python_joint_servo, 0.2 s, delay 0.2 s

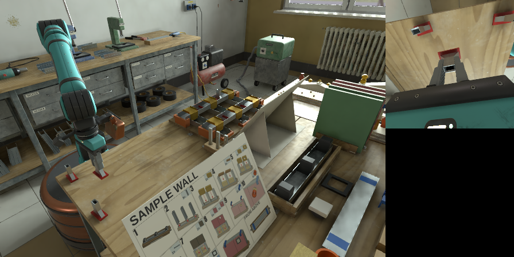R joints 37 -5 112 0 73 -110, 486 -315 137, 0 0 -100, -96 28 0, 22. Base. Camera 1058 -745 664, -36 76 -53, 91 41 -4
arm.servo_j([0.637, -0.095, 1.957, -0.002, 1.275, -1.927])
arm.gripper.move(0.022)
base.move(0.000, 0.000, 0.000)

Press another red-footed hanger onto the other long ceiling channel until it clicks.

arm.servo_j([0.403, -0.123, 1.954, -0.002, 1.308, -1.684])
arm.gripper.move(0.000)
